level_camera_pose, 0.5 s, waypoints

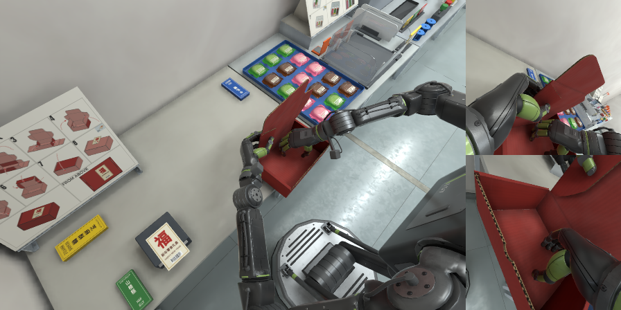R 236 799 448, 0 100 0, -99 -1 12, 57, tips 15 11 124, 21 83 125, 4 83 125, -12 83 121, -28 85 109. L 115 645 423, 72 16 67, 68 1 -73, 5, tips 15 -37 123, 21 -57 125, 4 -57 125, -13 -62 121, -27 -56 110. Base. Camera 1597, 0 87 48, 100 0 0
R559700362500600500401499512057t500500500i500500500m500500500r500500500l500500500 L529661356572516567568501427005t500500500i500500500m500500500r500500500l500500500 B500500500

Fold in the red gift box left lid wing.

R559700362500600500401500512061t501500501i500499500m501507502 L528662356573516567568500426000t502478492i499514495m501509497r500501500l500501500
